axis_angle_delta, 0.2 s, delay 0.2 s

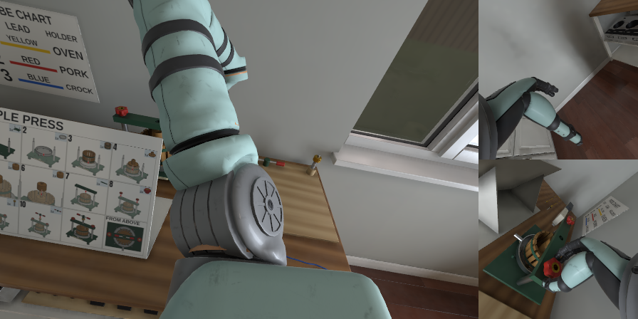R 229 -656 1010, 1 0 -100, 100 -10 1, 43, tips 12 11 104, 18 67 105, 3 67 105. L 395 396 1073, 0 0 -100, -100 0 0, 81, tips 13 10 103, 18 -89 104, 3 -89 105. Base. Head -85 38. Camera 86 -86 1343, -3 -79 -62, -98 -9 17

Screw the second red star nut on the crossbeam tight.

right position: -0.1 -0.1 -0.1; rotation: 0.01 0.00 1.00 34.7; gripper: 3.3; thumb: 0.0 0.6 0.0; index: 0.0 -0.5 0.0; middle: 0.1 -0.5 0.0
left position: 0.0 0.0 0.0; rotation: 0.78 -0.57 0.28 0.1
base: 0.0 0.0 0.0
head: 0.1 0.0
